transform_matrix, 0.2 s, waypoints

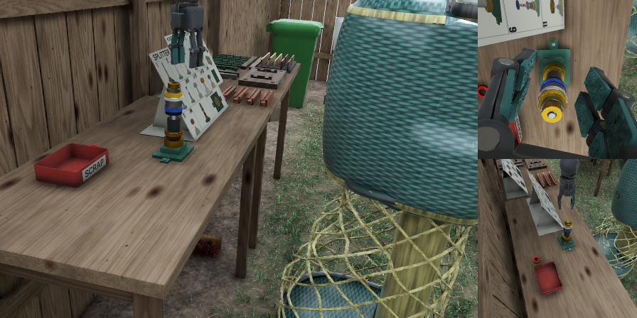R 590 141 1067, 0 0 -100, -99 13 0, 54. Base. Camera -53 1209 1304, 36 -84 -40, -91 -42 6
matrix: -0.132 -0.991 0.000 0.590 -0.991 0.132 -0.004 0.141 0.004 -0.001 -1.000 1.067; gripper: 0.054
base: 0.000 0.000 0.000

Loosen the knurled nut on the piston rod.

matrix: -0.368 -0.930 0.004 0.586 -0.930 0.368 0.003 0.188 -0.004 -0.003 -1.000 1.052
